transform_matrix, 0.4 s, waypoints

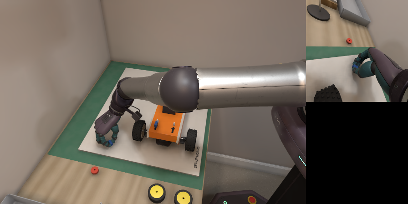R 635 -224 29, 0 0 -100, 87 49 0, 5, tips 15 36 124, 23 56 125, 6 56 125, -10 41 57, -21 41 52. Base. Camera 497 334 759, -4 -72 -69, -100 8 -2
matrix: -0.489 0.872 -0.004 0.635 0.872 0.489 -0.002 -0.224 0.000 -0.005 -1.000 0.029; gripper: 0.005; thumb: 0.015 0.036 0.124; index: 0.023 0.056 0.125; middle: 0.006 0.056 0.125; ring: -0.010 0.041 0.057; little: -0.021 0.041 0.052
base: 0.000 0.000 0.000

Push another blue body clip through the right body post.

matrix: -0.408 0.913 -0.004 0.597 0.913 0.408 -0.002 -0.213 0.000 -0.005 -1.000 0.074; gripper: 0.000; thumb: 0.017 0.051 0.119; index: 0.021 0.047 0.122; middle: 0.005 0.048 0.121; ring: -0.010 0.043 0.056
